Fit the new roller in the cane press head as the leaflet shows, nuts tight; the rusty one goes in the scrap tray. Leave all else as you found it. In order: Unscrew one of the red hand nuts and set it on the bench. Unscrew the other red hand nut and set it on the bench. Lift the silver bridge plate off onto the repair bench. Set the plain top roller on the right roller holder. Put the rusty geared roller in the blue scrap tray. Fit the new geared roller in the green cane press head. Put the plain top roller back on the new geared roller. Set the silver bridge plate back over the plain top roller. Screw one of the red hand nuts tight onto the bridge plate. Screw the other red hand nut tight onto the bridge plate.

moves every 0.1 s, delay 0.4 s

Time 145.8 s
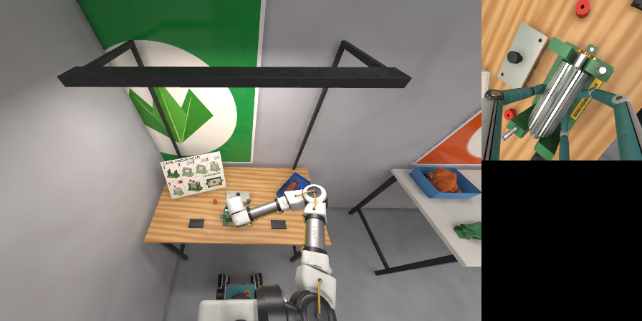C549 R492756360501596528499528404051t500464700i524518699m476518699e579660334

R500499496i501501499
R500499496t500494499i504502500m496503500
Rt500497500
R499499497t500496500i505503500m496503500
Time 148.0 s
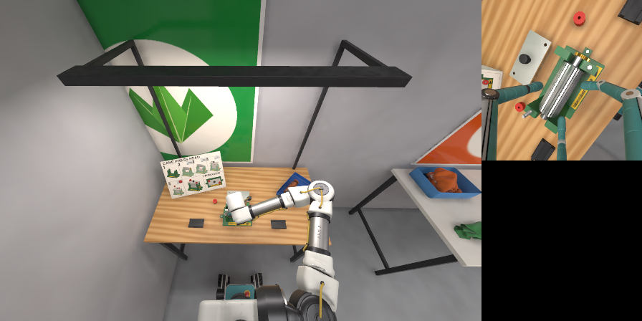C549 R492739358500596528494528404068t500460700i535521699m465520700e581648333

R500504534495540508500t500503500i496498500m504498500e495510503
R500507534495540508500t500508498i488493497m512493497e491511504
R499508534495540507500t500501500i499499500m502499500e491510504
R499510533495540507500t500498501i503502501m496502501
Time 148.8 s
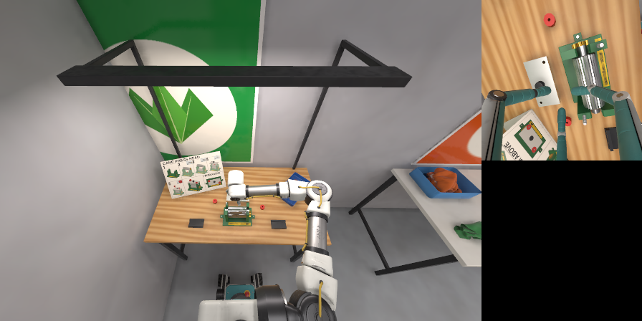C549 R493737379500599515416508446047t500469699i526515699m475515699e577653334

R500519528496540503500e479513505
R499521526495540503500
R499523523495540502500
R499526518496538501500
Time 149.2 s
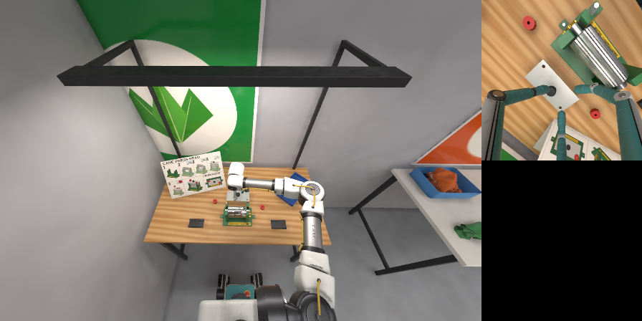C549 R493742388500600509401502484051t500468700i528516699m472516699e571658336

R500524512497534501500
R500517506498524500500
R499508502
hold
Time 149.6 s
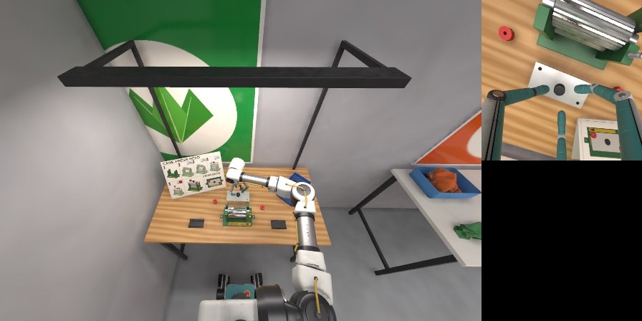C549 R493750397500600503404499529051t500468700i528516699m472516699e563663338

hold
hold
R500507499t500503500i498499500m503499500
R500516499t500504499i495497499m505497499
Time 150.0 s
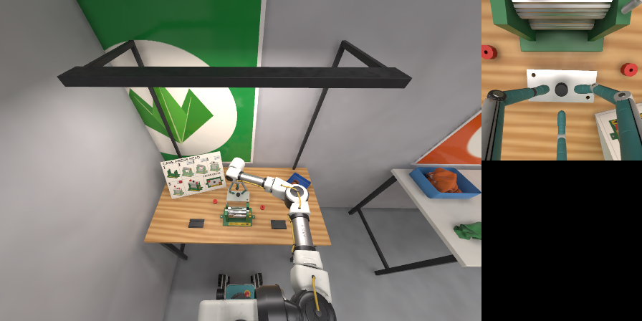C549 R493755399500600500415500553051t500468700i528516699m472516699e561667338

R500525499t500512497i485491496m515491496
R499527499t500503500i498498500m503498500e494513500
R499523499t500497501i504502501m496502501
R499517499i508504502
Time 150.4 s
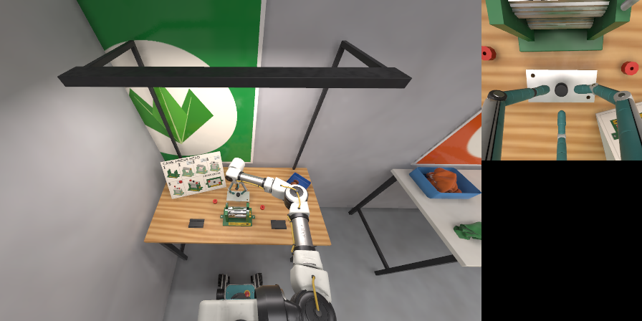C549 R494757399500600500415500553046t500471699i526515699m474515699e561668338

Ri503502501
hold
R499500499
Rt500502500i498499500m502499500
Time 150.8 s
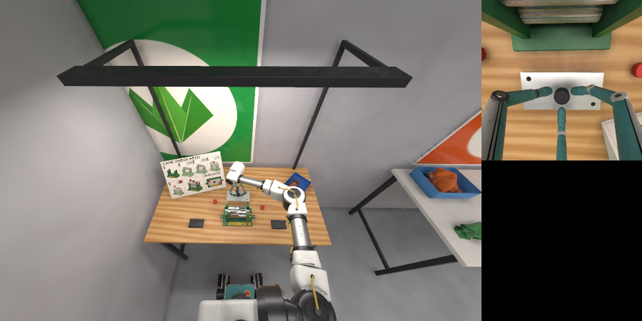C549 R494765399500600500415500553042t500472699i524514699m476513699e559671337

Rt500508500i493496500m506497500
Rt500511500i490494500m509495500
Rt500510500i491495500m509495500
Rt500505499i493496498m507496499
Rt500513495i483490493m516491494
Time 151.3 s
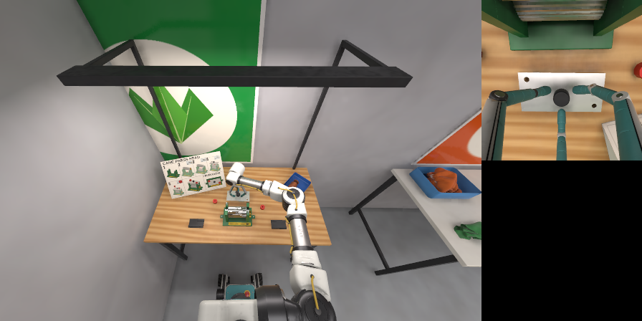C549 R494766399500600500415500553041t500473699i524514699m476513699e559672337

Rt500522491i473484487m527484488
Rt500522491i472484487m528484487
Rm527484487
Ri473483487
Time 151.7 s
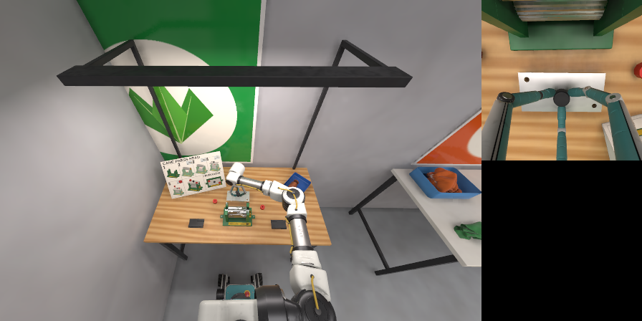C549 R494766399500600500415500553024t500482699i516509699m484510699e559672337

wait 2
R499489498
R499477497
R499459494
R499446488
R499436480e521467498
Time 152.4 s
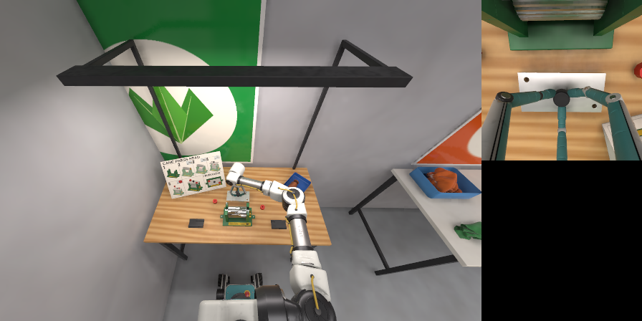C549 R494766399500600500415500553023t500482698i515509699m485509698e559671337

R499433473500499500500m526483488e521464498
R499434466e523463496
R499437462
R499440457
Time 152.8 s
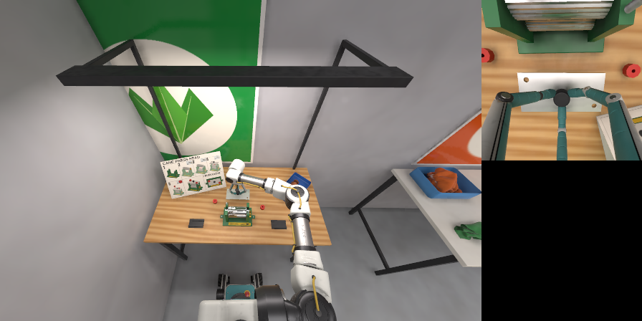C549 R494752396500600501415500553023t500482698i515509699m485510698e564664337

R498443453499499500500
R498449448e519473492
R498460445e520477491
R498486448e517488493
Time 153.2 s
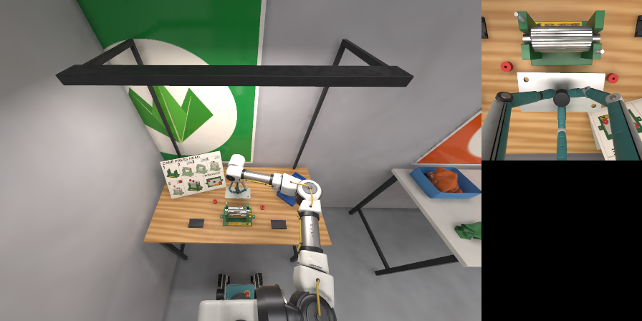C549 R493729383500600501415499552023t500482698i515509699m484509698e572652335

R498512457
R498529472
R498531486499499500500
R498521495
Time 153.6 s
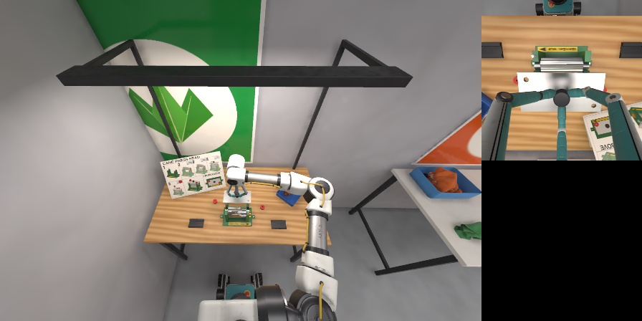C549 R493718368500600501414499551023t500482698i515509699m484509698e578644333

Rt500520493i474482487m526482487
R499501498
hold
hold
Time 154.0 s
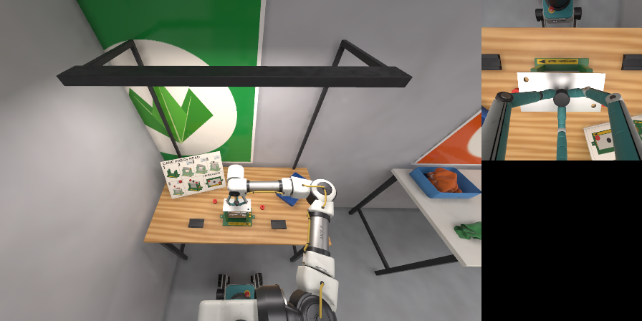C549 R493728361500600500414500551023t500482698i515509699m484509698e580649333

hold
R499499499
R499500500501500501500
R499501500
R499502499
R499503498
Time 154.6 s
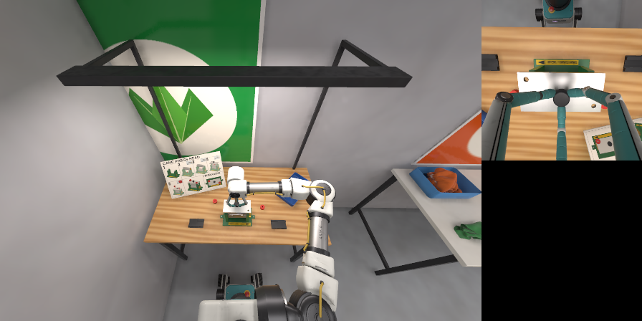C549 R493729361500600500414500551023t500482698i515508699m484509698e580650333

R498504498
R498504499
R499504499
hold
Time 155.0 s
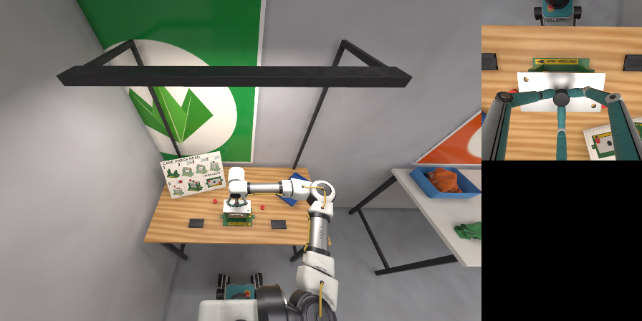C549 R493730362499600501414498551023t500482698i515508699m484509698e580651333

hold
hold
hold
R499503498
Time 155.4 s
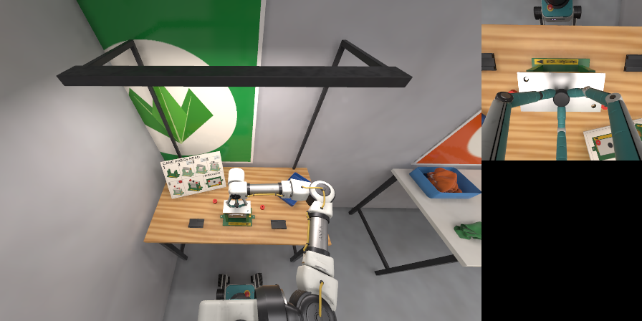C549 R493732362499600501414498551023t500482698i515508699m484509698e580652333

R499508499
R499512498
R499512499
R499508499
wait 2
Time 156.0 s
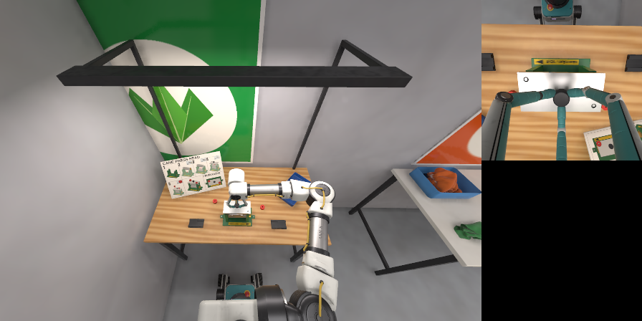C549 R493734362499600501414498551023t500482698i515508699m484509698e580653333

hold
R498500499t500511497i487491495m514491495
Rt500501500i500500501m500500501
Rt500499500i501500500m499500500
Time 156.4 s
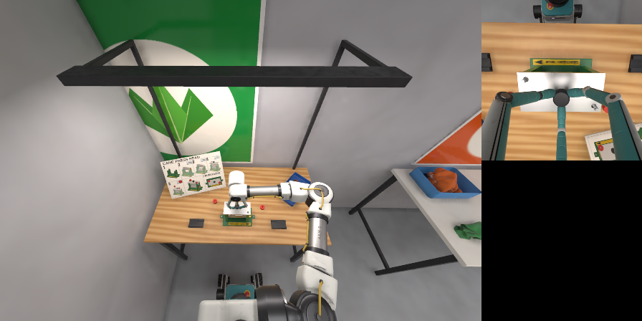C549 R493737362499600501414498551023t500481698i515508699m484509698e580655333

Rt500499500i501501500m499501500
Rt500499499i501501499m499501499
Rt500498500i502501500m498501500
Rt500493500i507504500m494504500
Rt500492501m494504501
Rt500496501i505503501
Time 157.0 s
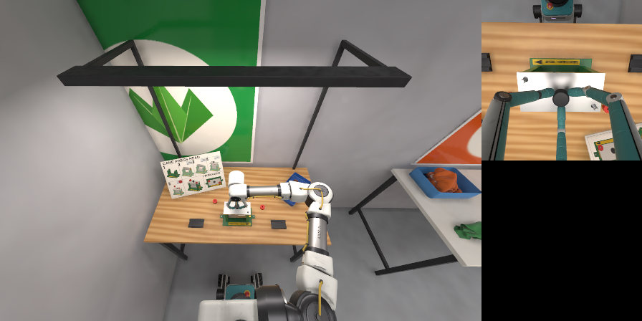C549 R492737362499600501414498551028t500478698i517509699m482510699e580655334

hold
Ri501501500m499501500
hold
hold
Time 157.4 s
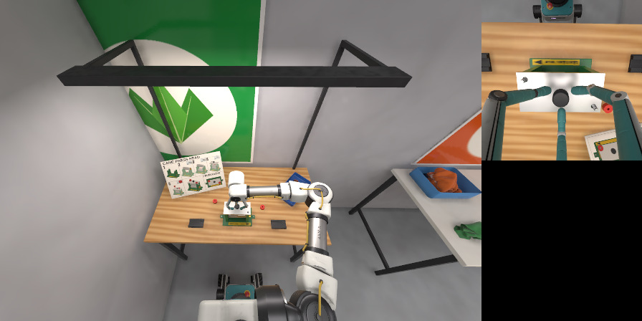C549 R492737362499600501414498551044t500471699i525514700m476514699e580655334

R499490499
R501481499500497500500t500497500i503502500m497501500
R510472502500486500500t500496500m497502500
R521470506500472499500e517483492
R533474511500461499500
R541482515501455499500
R547492516500453499500
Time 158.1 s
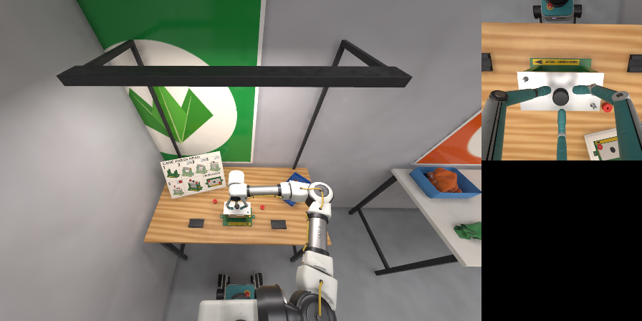C549 R493734362498600501413498549048t500470699i526515699m474515699e581653333

R549500517501452499500
R548508517500451499500e531509484
R546514516501451499500e530509483
R544521515500451499500e526512485
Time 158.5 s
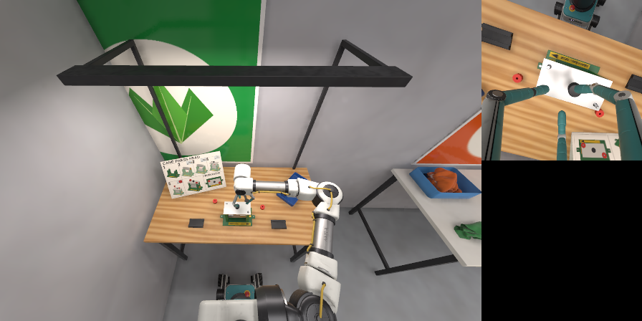C549 R504726366499600501400499509051t500468699i528516699m472516699e590650329

R541527514500452499500e523514486
R537532513501452499500
R532538511501452499500
R527543509501451499500
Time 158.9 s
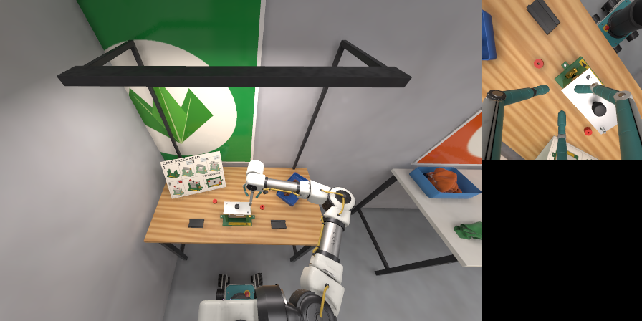C549 R519729372499600500410499456052t500468699i528516699m472516699e600653324

R521545507501451499500
R515548505500452499500
R511549503500454499500e501519498
R506542502501460500500
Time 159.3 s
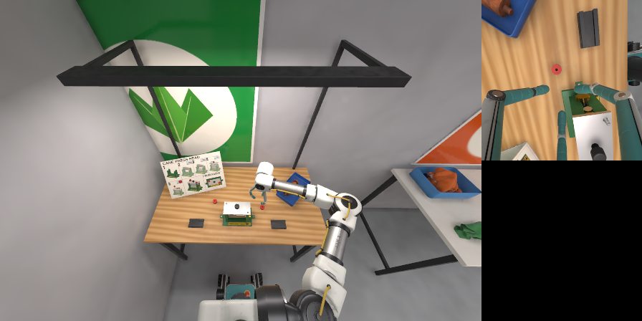C549 R531740376499600500446500416052t500468699i528516699m472516699e605659320

R503533500501468500500
R501520499501480500500
hold
hold
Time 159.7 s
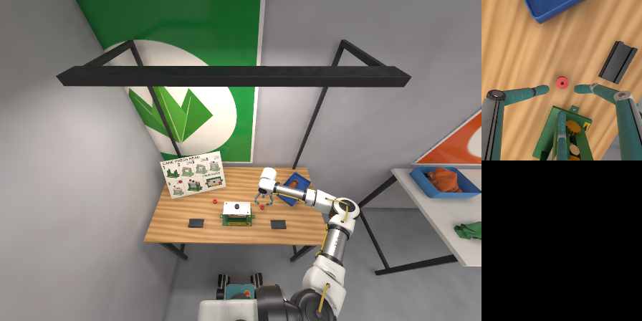C549 R537756378500600499497499400052t500468699i528516699m472516699e605665320

hold
hold
R498507498500500500500t500503500i498499500m502498500
R497516498i496498499m504498499
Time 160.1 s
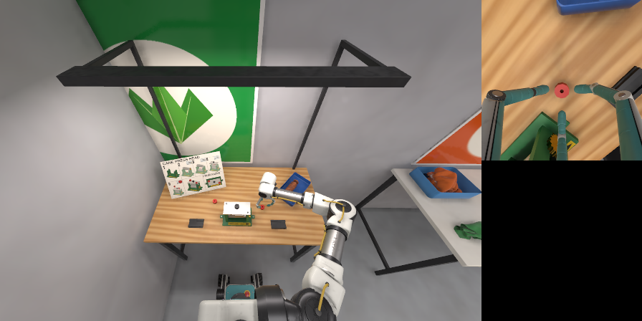C549 R537763378500600500520500402052t500468699i528516699m472516699e604668320

R497524497t500508498i490494497m511494497
R498527498t500502500i498499500m502499500
R499523498t500499501i502501502m497501502
R499517498m495502502
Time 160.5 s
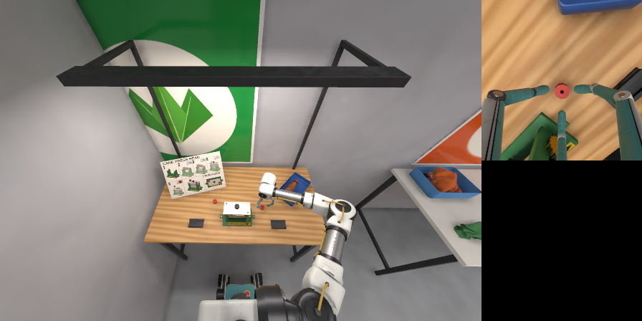C549 R537766378500600500520500402047t500470699i526515699m474515699e604669320

R499509499
hold
hold
Rt500503500i497498500m503499500
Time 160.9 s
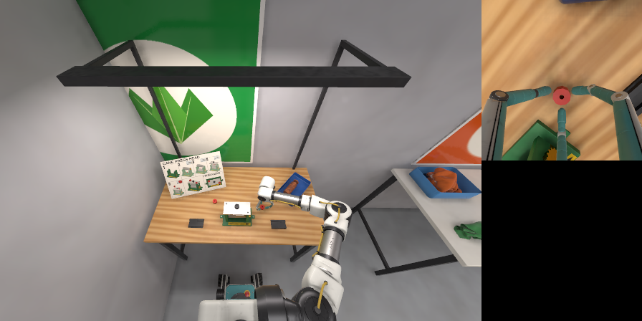C549 R537774378500600500520500402044t500471700i524514700m475514700e603673320

Rt500509500i492495500m508496500
Rt500502499i498499499m502499499
Rt500507498i492495497m508495497
Rt500513497i484491495m515491495
